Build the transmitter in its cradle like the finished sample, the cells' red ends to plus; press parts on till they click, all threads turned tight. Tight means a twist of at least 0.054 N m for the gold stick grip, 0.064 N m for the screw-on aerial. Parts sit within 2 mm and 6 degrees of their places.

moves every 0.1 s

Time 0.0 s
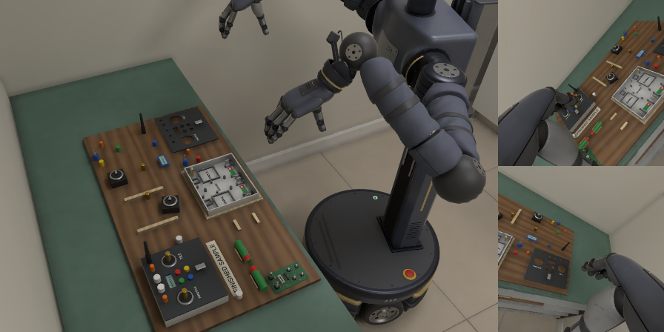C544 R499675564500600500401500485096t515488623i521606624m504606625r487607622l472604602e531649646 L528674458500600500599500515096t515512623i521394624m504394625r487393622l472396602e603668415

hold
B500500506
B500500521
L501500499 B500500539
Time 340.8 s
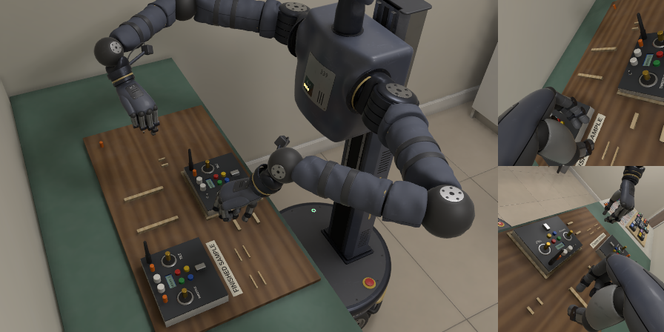C544 R434715507501600499570498428011t515528625i516565625m506543574r490540566l478539560e453666592 L496721435500600500599500483023t515472625i523434626m507434625r490460566l478461560e591668394

R446500528499538500500
R446501528499538500500e507496523
R448502528499537500500
R453507525499534501500
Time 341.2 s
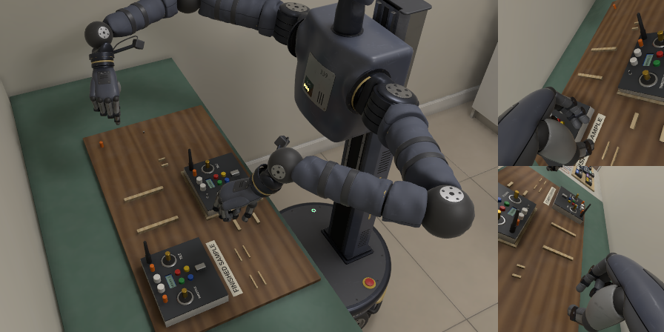C544 R410715519502600497519497402011t515528625i516565625m506543574r490540566l478539560e455666602 L496721435500600499599500483023t515472625i523434626m507434625r490460566l478461560e591668394

R459514521499529501500
R468521516500523501500
R476526512500517501500
R484528508500511501500
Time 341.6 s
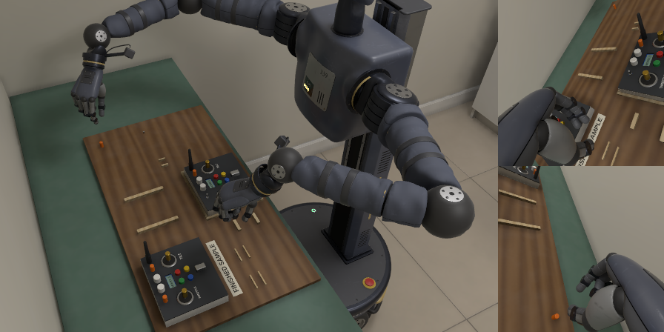C544 R393724528499600495475495403011t515528625i516565625m506543574r490540566l478539560e456669605 L496721435500600499599500483023t515472625i523434626m507434625r490460566l478461560e591668394

R491528505500507501500e499507499
R496526502
R498523501500502500500
R499521500500501500500
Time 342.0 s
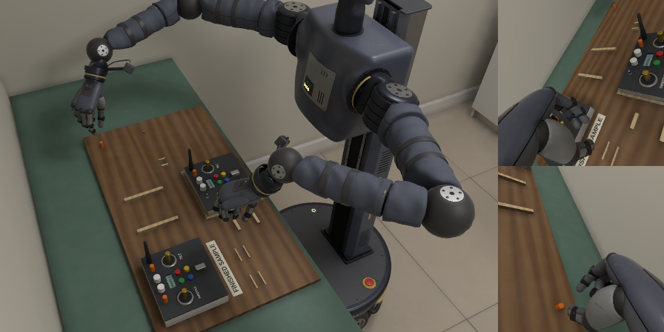C544 R390735530499600495468495405011t515528625i516565625m506543574r490540566l478539560e455673604 L496721435500600499599500483023t515472625i523434626m507434625r490460566l478461560e591668394

R499518500
R500510500
R501503500
hold
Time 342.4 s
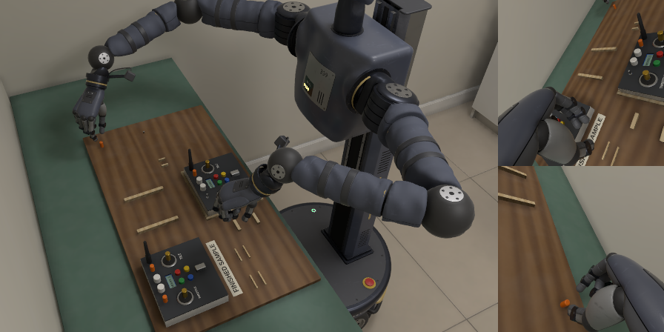C544 R390740529499600495468495405011t515528625i516565625m506543574r490540566l478539560e455676604 L496721435500600499599500483023t515472625i523434626m507434625r490460566l478461560e591668394

hold
R500508500
R500516500500501500500
R501519500
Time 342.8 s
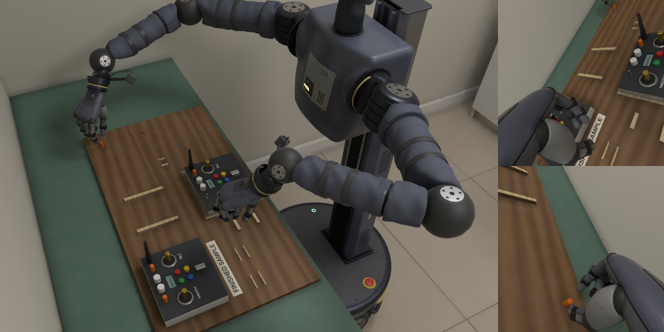C544 R390744529499600495468495405011t515528625i516565625m506543574r490540566l478539560e455678604 L496721435500600499599500483023t515472625i523434626m507434625r490460566l478461560e591668394

R500517500t500505500i500496500
R500510500t500506500i500495500
Rt500506500i500495500
Rt499505500i500494500
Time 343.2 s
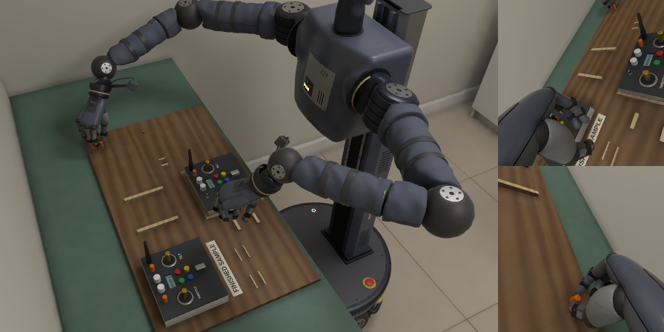C544 R390748529499600495468495406005t515533625i516562626m506543574r490540566l478539560e455680603 L496721435500600499599500483023t515472625i523434626m507434625r490460566l478461560e591668394

Rt500505500i501495500
Rt500505500i501494500
Rt500503499i500497499
Rt501507497i501493497m500500499r500500498l500500499
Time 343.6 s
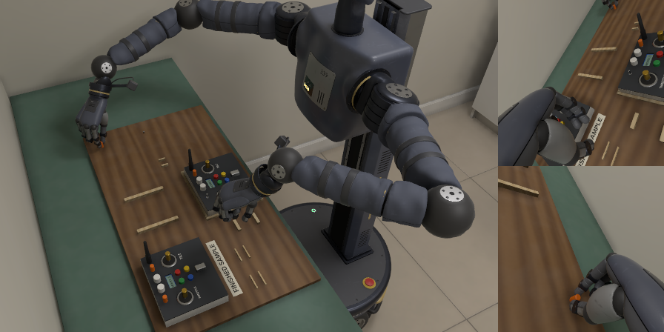C544 R390748529498600495468495406000t515536625i516558626m506543574r490540566l478539560e455680603 L496721435500600499599500483023t515472625i523434626m507434625r490460566l478461560e591668394

Rt501511496i501489496m500500497r500500497l501500497
Ri502490496
Rm500500497r500500497l501501497
Rm500500497r500500497l501501497
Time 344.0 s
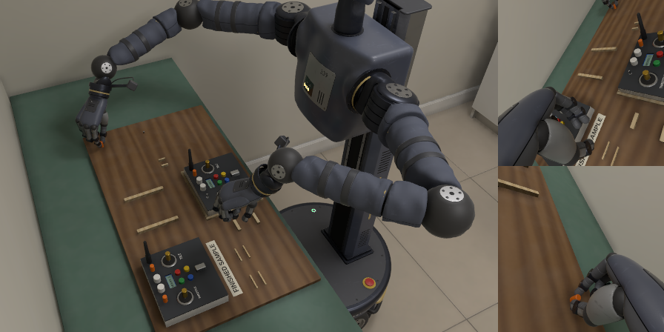C544 R390748529498600495468495406000t515537624i516557625m506544572r490540563l479539557e455680603 L496721435500600499599500483023t515472625i523434626m507434625r490460566l478461560e591668394

Ri501491497m500500497
Rm500500497r500500497l500500498
hold
Rt503511497m500500497r500501497l500500498
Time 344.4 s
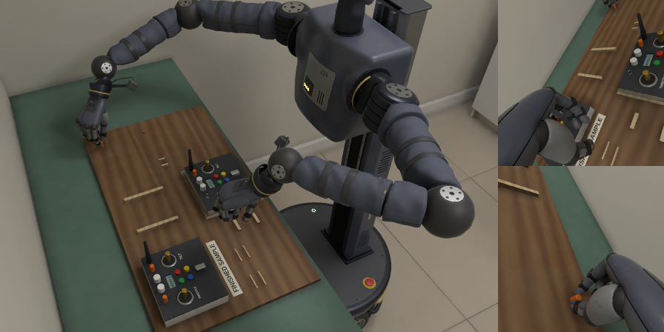C544 R390748529498600495468495406000t514537624i516557625m506544568r490540560l479540554e455680603 L496721435500600499599500483023t515472625i523434626m507434625r490460566l478461560e591668394

R501498500
R502488499
R505478497m500500497r499501498l500501499e500484504
R517476488
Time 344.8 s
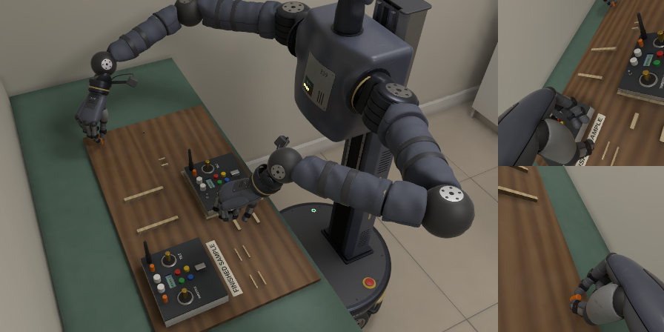C544 R391743529498600495468495406000t515537625i516557625m506544565r490541557l479540552e455677604 L496721435500600499599500483023t515472625i523434626m507434625r490460566l478461560e591668394

R531482479
R541489472m500501499r500502499l500501499
R546493468
R547495466e500478495
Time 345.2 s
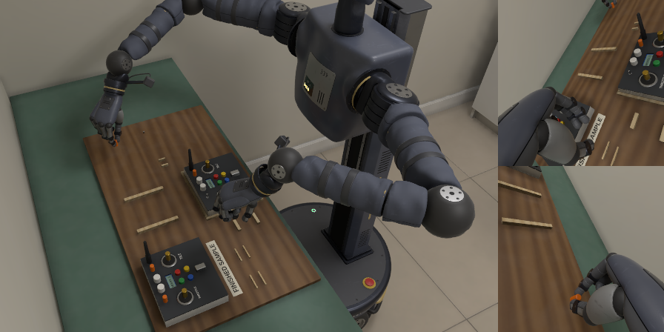C544 R407738518498600495468495406000t515537625i516557625m506545563r490543556l478542551e457669607 L496721435500600499599500483023t515472625i523434626m507434625r490460566l478461560e591668394

R548495466
R548495466
R548495467
R548495467
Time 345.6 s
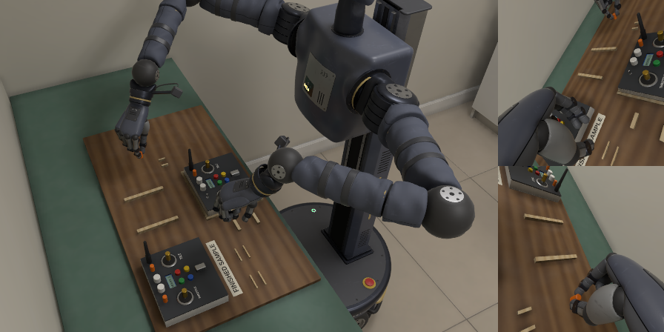C544 R428736503498600495468495405000t515537625i516557625m506545563r490543556l478542551e456660600 L496721435500600499599500483023t515472625i523434626m507434625r490460566l478461560e591668394

R547495467e496486474
R547496467
R548495467
R548495467500500499500
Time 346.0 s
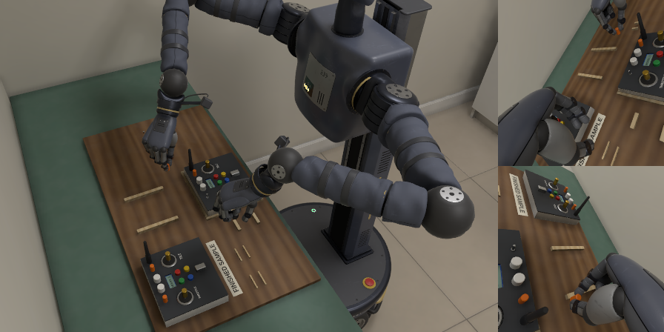C544 R449733489498600495468495405000t515537625i516557625m506545563r490543556l478542551e454656589 L496721435500600499599500483023t515472625i523434626m507434625r490460566l478461560e591668394

R547495467
R545496468e498500461
R542497471e500499461
R531502478
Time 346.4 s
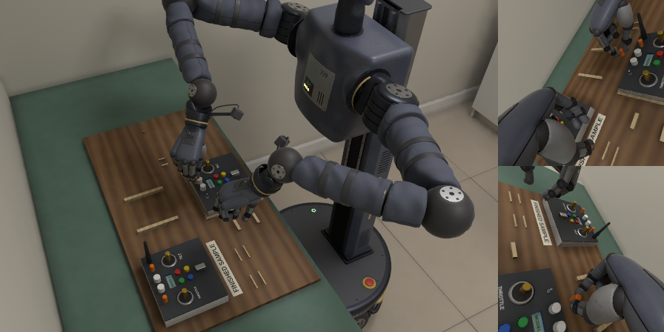C544 R469732475499600496468495405000t515537625i516557625m506545563r490543556l478542551e453656572 L496721435500600499599500483023t515472625i523434626m507434625r490460566l478461560e591668394

R519508487
R508508495
R502502499499499500500
hold
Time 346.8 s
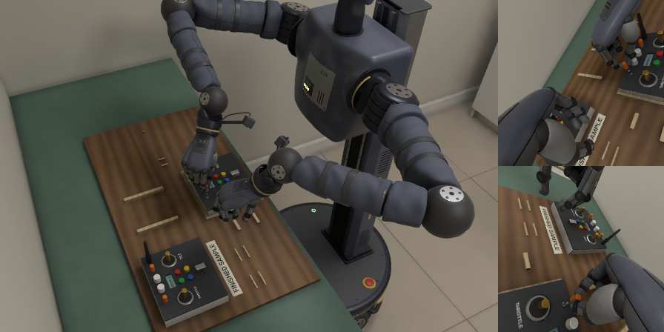C544 R474734472499600495468495405000t515537625i516557625m506545563r490543556l478542551e453659567 L496721435500600499599500483023t515472625i523434626m507434625r490460566l478461560e591668394

R500500501500500500500
R500501500
R500506501502500499500
R500512502503500499500
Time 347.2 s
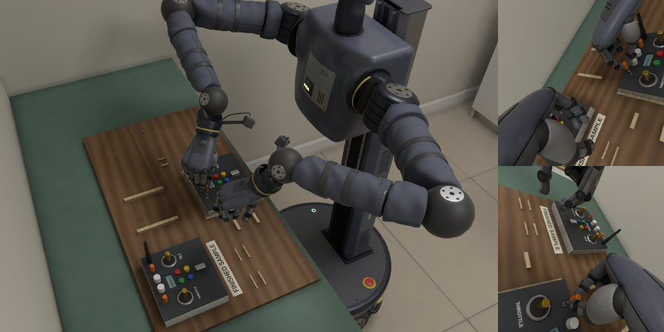C544 R475735472499600496468496405000t515537625i516557625m506545563r490543556l478542551e453659567 L496721435500600499599500483023t515472625i523434626m507434625r490460566l478461560e591668394

R500514501
R500512500
R501507500
hold
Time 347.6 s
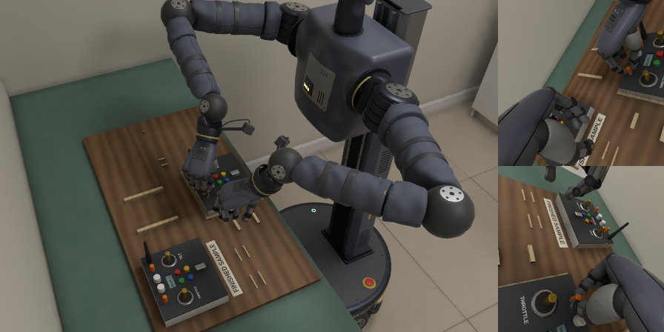C544 R475740472500600498468498405000t515537625i516557625m506545563r490543556l478542551e452662566 L496721435500600499599500483023t515472625i523434626m507434625r490460566l478461560e591668394

hold
Lt501500500
Lt515493499i502488501m500495502r500500501
Lt540476491i503464498m500472505r500502514l500501506
